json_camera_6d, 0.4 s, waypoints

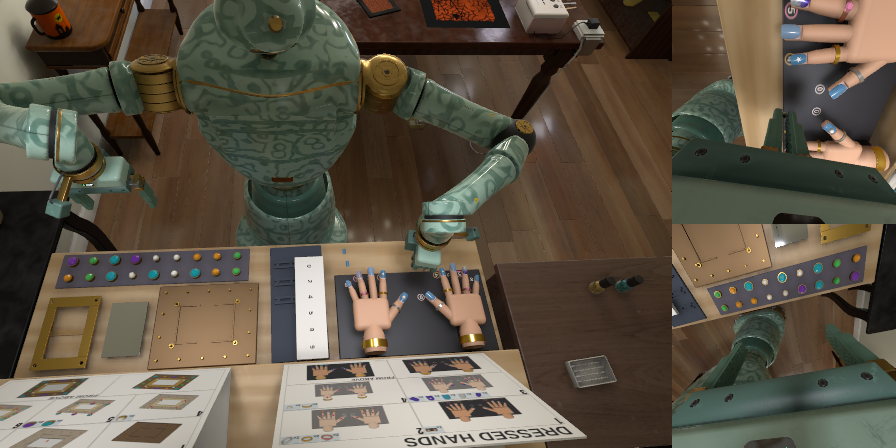R -421 -43 744, -4 42 91, -100 4 -7, 110. L 187 86 889, -6 47 88, -16 86 -48, 7. Base. Camera 1682, 5 -47 -88
{"right": {"position": [-0.421, -0.043, 0.744], "rotation": [0.062, 0.908, -0.415, -0.997, 0.037, -0.067], "gripper": 0.110}, "left": {"position": [0.187, 0.086, 0.889], "rotation": [0.985, 0.171, -0.028, -0.163, 0.863, -0.477], "gripper": 0.007}, "base": [0.000, 0.000, 0.000]}

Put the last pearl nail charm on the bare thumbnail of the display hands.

{"right": {"position": [-0.421, -0.043, 0.744], "rotation": [0.062, 0.908, -0.415, -0.997, 0.038, -0.067], "gripper": 0.110}, "left": {"position": [0.210, 0.128, 0.860], "rotation": [0.806, 0.541, -0.241, -0.590, 0.698, -0.405], "gripper": 0.007}, "base": [0.000, 0.000, 0.000]}
